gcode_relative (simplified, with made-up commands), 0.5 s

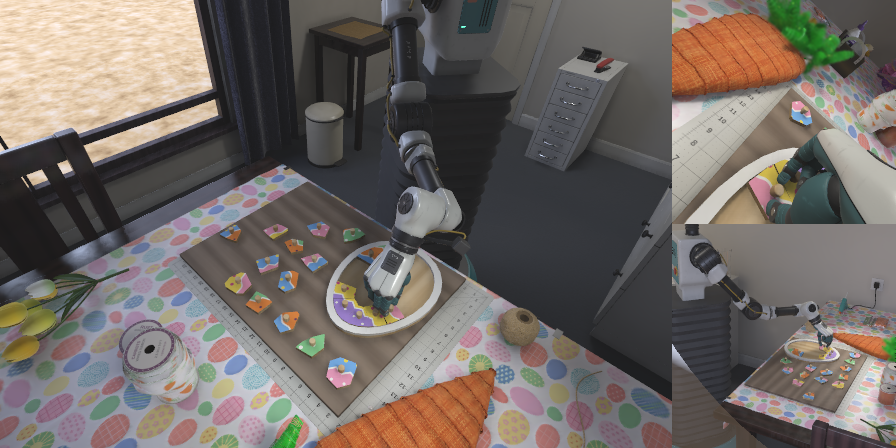R 607 -302 48, -2 3 -100, 71 -71 -4, 10, tips 15 29 125, 15 63 126, 7 44 70, -10 41 62, -22 40 56. Base. Camera 1073 -476 723, -73 9 -67, 12 99 0

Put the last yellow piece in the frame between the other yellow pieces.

G91 G1 X-3.3 Y-10.5 Z23.1 A0.0 B0.1 C-0.5 S12.5
M100 (thumb) 0.0 1.6 -0.1
M100 (middle) 0.1 0.0 2.5
M100 (ring) 0.0 -0.1 1.4
M100 (little) -0.1 0.0 2.0
